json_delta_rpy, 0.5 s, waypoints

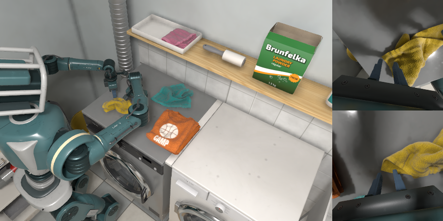R 563 -26 901, 0 0 -100, -27 96 0, 30. L 544 144 906, 0 0 -100, -62 -78 0, 29. Base. Camera -145 -765 1998, 53 40 -75, 61 -79 1

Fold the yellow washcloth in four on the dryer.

{"right": {"position": {"x": -1.0, "y": 1.0, "z": -33.4}, "rotation": {"roll": 0.0, "pitch": -0.1, "yaw": -0.1}}, "left": {"position": {"x": -1.8, "y": -3.0, "z": -38.0}}, "base": {"forward": 0.1, "left": 0.1, "turn_left": 0.0}}
